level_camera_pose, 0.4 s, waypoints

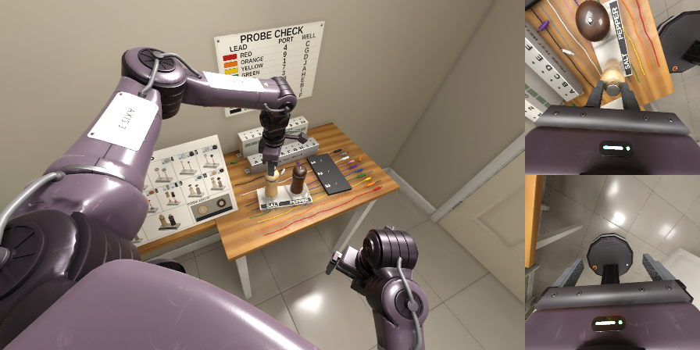R 221 590 154, 0 100 0, 84 0 -55, 110. L 34 574 522, 0 100 0, -21 0 -98, 32. Base. Head 33 49. Camera 755, 0 76 65, 100 0 0
R555647289500600500584500445110 L508643381500600500479500402032 B500500500 E500500

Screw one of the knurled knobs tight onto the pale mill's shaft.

L508643380500600500558500418032
